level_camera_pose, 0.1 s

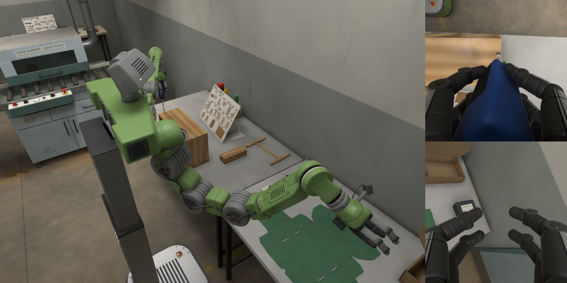R 431 675 452, 71 57 -40, 7 -62 -78, 35, tips 19 -25 146, 18 26 147, -18 25 147, -18 -25 146. L -368 815 1710, 2 100 2, -53 -1 85, 19, tips 23 16 144, 18 -19 145, -18 -14 144, -18 16 144. Base. Camera 1211, -2 59 81, 100 4 0
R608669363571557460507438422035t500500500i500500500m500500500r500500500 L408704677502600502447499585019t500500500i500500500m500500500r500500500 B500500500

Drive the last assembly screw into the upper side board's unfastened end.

L408707677502600499448502586004t495469481i500547467m500541469r500456468
